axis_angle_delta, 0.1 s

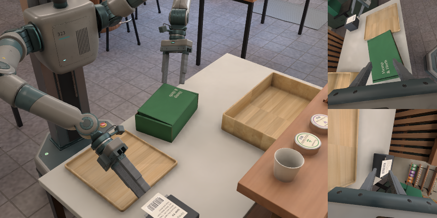R 957 -269 98, 86 12 -50, 50 6 86, 44. L 633 156 149, 38 -47 -80, -92 -24 -30, 77. Base. Camera 1516 -673 927, -60 53 -61, 66 75 -1

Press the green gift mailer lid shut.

right position: 0.0 0.0 0.0
left position: -0.9 -5.0 -0.9; rotation: 0.63 0.13 0.77 3.5
base: 0.0 0.0 0.0
